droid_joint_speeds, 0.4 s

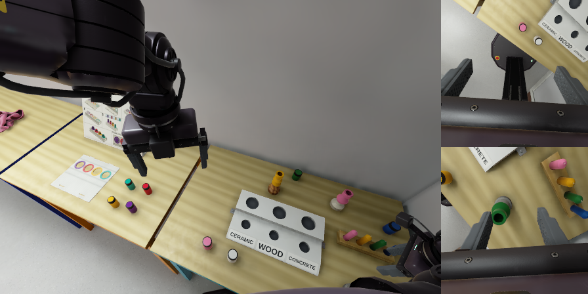R joints 25 127 -88 128 -19 4 61, 170 -482 1059, 13 7 -99, 52 -86 1, 60. L joints 161 12 -131 119 -36 51 -164, 374 39 1336, 0 0 -100, 0 -100 0, 110. Torso joints 943. Base. Camera 131 -16 1652, 65 -11 -75, -16 -99 0

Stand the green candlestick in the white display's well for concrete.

[0.06, -0.35, -0.92, -0.29, 0.94, 0.00, -0.29, 0.46, 0.00, 0.00, 0.00, 0.00, 0.00, 0.00, 0.00, 0.00, 0.000, 0.000, 0.000, 0.000]
